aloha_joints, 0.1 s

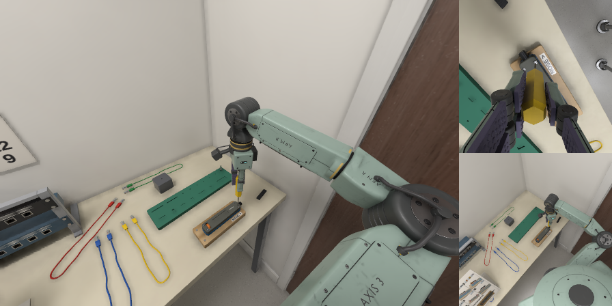R joints 83 103 -73 111 -71 101 -49, 620 -180 163, 0 0 -100, -99 15 0, 20. Torso joints 618. Base. Camera 240 -26 566, 79 -25 -57, -30 -95 0
[1.441, 1.806, -1.270, 1.937, -1.235, 1.755, -0.855, 0.17, 0.618, 0.000, 0.000, 0.000]

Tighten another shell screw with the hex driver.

[1.442, 1.812, -1.274, 1.936, -1.233, 1.752, -1.354, 0.00, 0.619, 0.000, 0.000, 0.000]
